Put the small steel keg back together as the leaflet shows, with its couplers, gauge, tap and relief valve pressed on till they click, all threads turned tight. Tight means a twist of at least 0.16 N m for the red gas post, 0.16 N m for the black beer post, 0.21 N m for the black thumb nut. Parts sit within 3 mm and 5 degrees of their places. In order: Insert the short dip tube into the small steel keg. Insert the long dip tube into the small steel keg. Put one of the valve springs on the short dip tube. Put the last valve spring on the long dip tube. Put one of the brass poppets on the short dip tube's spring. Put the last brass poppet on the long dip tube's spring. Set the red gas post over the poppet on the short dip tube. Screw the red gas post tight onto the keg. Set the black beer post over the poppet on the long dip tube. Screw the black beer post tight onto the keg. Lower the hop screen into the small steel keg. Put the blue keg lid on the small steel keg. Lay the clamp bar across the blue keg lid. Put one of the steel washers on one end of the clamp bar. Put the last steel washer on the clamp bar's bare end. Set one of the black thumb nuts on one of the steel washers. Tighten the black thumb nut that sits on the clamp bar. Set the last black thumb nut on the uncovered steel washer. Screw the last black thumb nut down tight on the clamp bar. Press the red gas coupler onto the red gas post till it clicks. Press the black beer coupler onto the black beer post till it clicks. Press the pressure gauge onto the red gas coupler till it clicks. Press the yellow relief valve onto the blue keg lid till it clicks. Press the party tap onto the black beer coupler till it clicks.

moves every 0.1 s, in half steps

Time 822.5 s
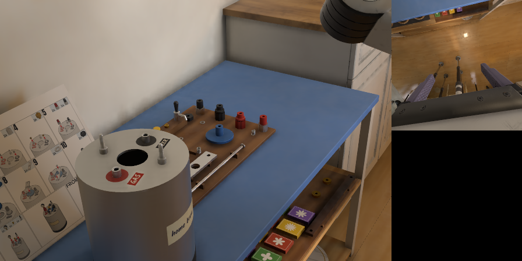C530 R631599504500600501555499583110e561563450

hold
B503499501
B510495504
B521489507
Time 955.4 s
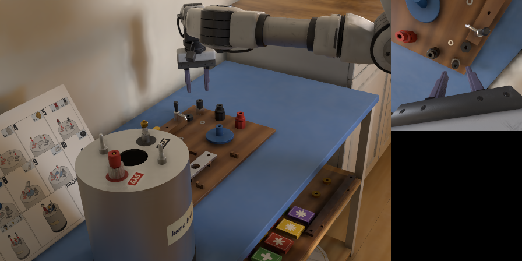C530 R495673605501600499400501493043e511593519

R500510500502500500500
hold
hold
hold
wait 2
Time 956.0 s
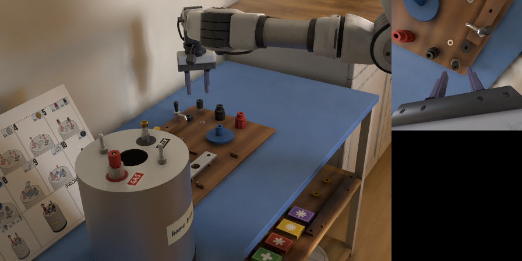C530 R495674605501600500400501493043e511594518

hold
R502518496
R507536493
R507552493
R502552498
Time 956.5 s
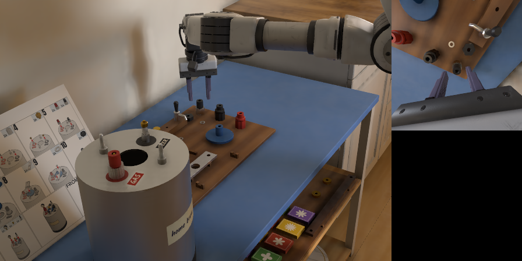C530 R496680604501600500400501492043e511597518

R500550500
R500542500
R500530500
R500518500
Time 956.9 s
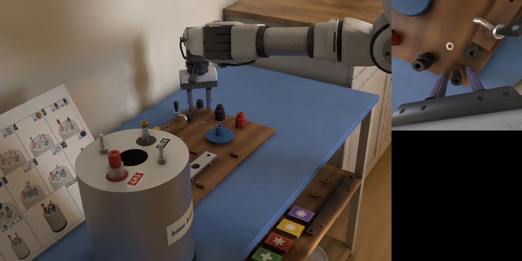C530 R496689604501600500400501492043e512602519

R500508500
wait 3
R500500500500500500460
R500500500500500500460
R500500500500500500460
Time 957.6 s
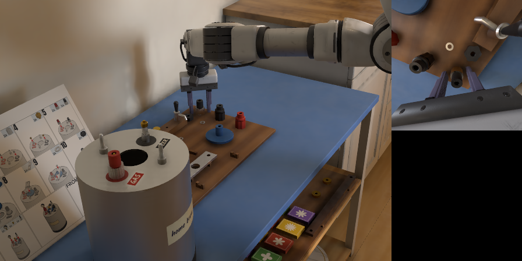C530 R496690604501600500400501493043e512602519

hold
hold
R500500500500500500467
hold
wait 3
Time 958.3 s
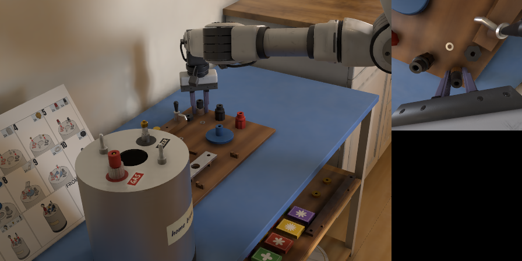C530 R496690604501600500400501493027e512602519

R500480500
R500456498500498500500
R497426492500492500500
R496410483500486500500
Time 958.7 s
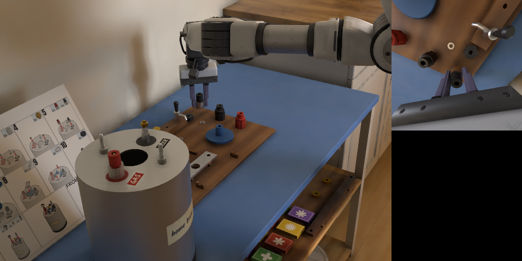C530 R496682604501600500400501490027e510598517

R493418469500476500500
R493440457498466500500
R492458451498462500500
R494466451500460500500
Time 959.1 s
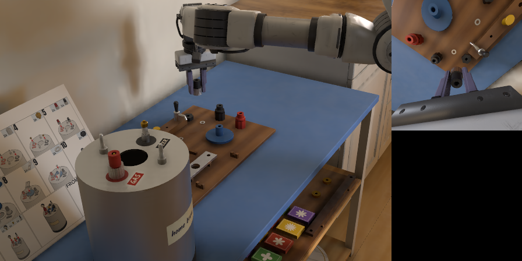C530 R494668596500600500405500469027e507588508

R494470451500460500500
R492470451498462498500
R492470451498462498500
R492472451500460500500
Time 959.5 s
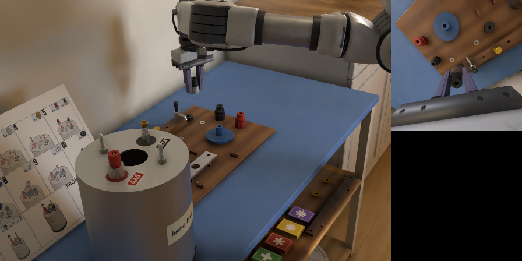C530 R493662586501600500417501444027e505583498

R492470451500460500500
R492470451500462500500
R492470451498462500500
R492470451498460500500
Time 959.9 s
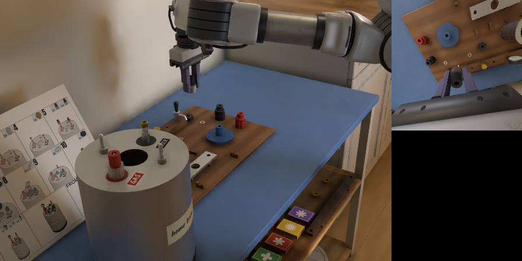C530 R491656575500600500436500423027e505578487

R492470451500460500500
R492470451500462500500
R492470451500462498500e505484452
R491470453500462498500
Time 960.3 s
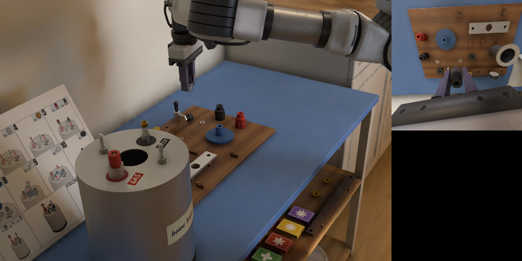C530 R489650565501600501460501408027e506573477

R492470451500460500500
R494470451498460500500
R492470451498462500500
R492470451498462500500
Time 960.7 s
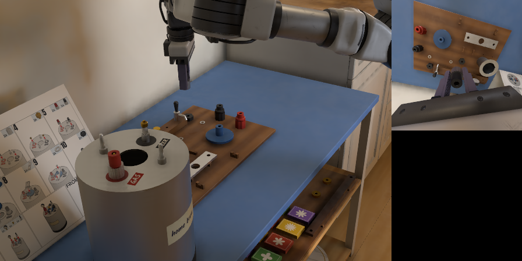C530 R487643555501600501488501401027e509567468

R492470451500460500500
R492470451500460500500
R492470451500462500500e519482458
R494470451500462500500e513506455
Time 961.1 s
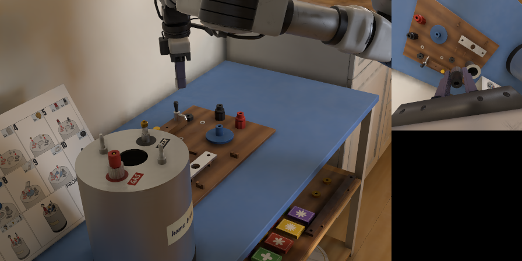C530 R485637545500600501516501401027e512562459

R491470453500462500500e515504453
R492472451500460500500e519490460
R492470451498460500500e520488462
R492470451498462500500e517506460
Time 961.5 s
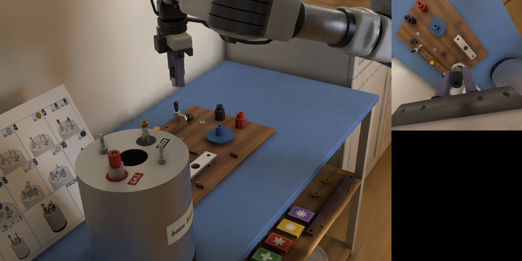C530 R483631535500600501543501410027e516562450

R492472451500462498500e517508460
R492472451500462500500
R492470451500460500500e524488467
R492470451498460500500e518508464
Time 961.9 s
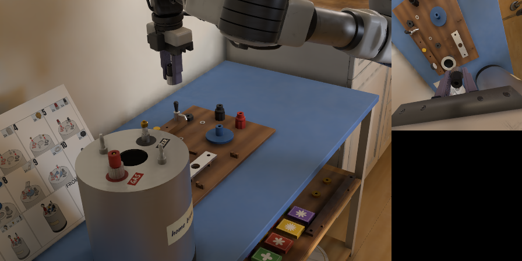C530 R481625524500600501567501425027e520561442

R491470453500462500500e518508466
R491470453500462500500e524492469
R494470451500462500500e527480473
R492470451498460500500e527484473
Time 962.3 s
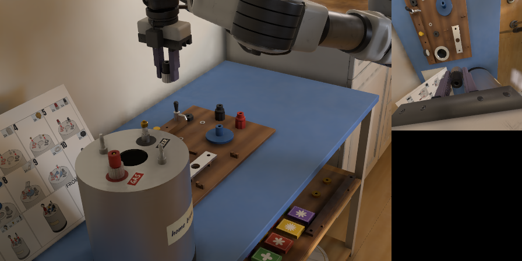C530 R479619514500600501585501447027e525561435

R492470451498460500500e519504472
R492472451500462500500e517512472
R490472447500462500500e523500472
R491474443500460500500e529488475
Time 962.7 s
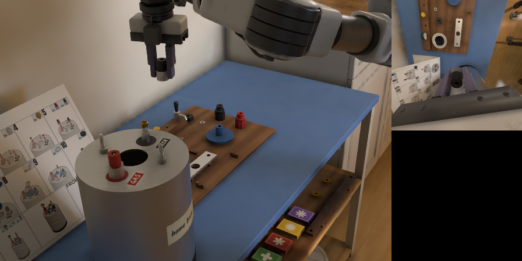C530 R477613504499600501596501473027e529561429

R491476441500460500500
R489482434500462500500
R486486428498462500500
R487490422498462500500
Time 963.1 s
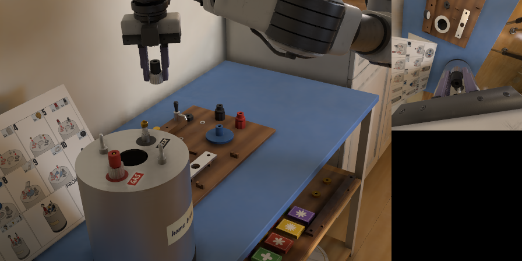C530 R475609490499600501600501501027e537558423

R488494416498460500500
R486498412500462500500
R485500418500464500500
R488504426500468502500
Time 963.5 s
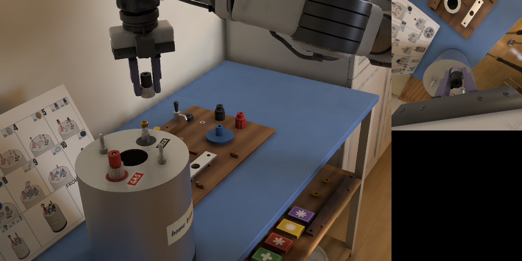C530 R472608473499600500596500528027e544557417

R490514445498476502500
R494524461498484500500e510516485
R496526479500492500500
R499522492500496500500
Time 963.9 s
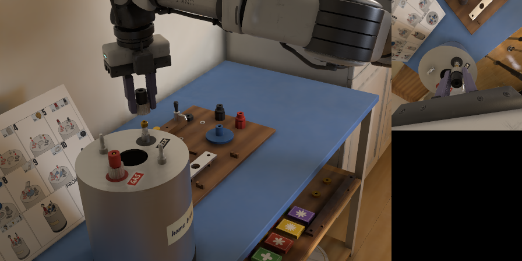C530 R470612464499600500592501540027e547560414

R500510498
hold
R500500500
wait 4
R500502502
